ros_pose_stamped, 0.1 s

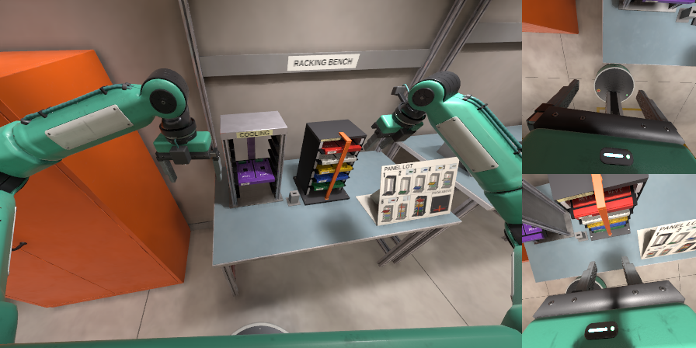R 624 -404 1197, 34 5 -94, 13 -99 0, 48. L 475 159 1211, 0 0 -100, 0 -100 0, 110. Base. Camera 139 -3 1528, 73 -2 -68, -3 -100 0
right_pose: {position: {x: 0.6242, y: -0.4038, z: 1.1974}, orientation: {x: -0.982, y: -0.066, z: -0.174, w: 0.012}}
right_gripper: {position: 0.0478}
left_pose: {position: {x: 0.4754, y: 0.1586, z: 1.2107}, orientation: {x: -1.000, y: 0.000, z: 0.001, w: 0.000}}
left_gripper: {position: 0.1100}
base: {forward: 0.0000, left: 0.0000, turn_left: 0.000}

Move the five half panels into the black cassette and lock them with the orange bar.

finished: true
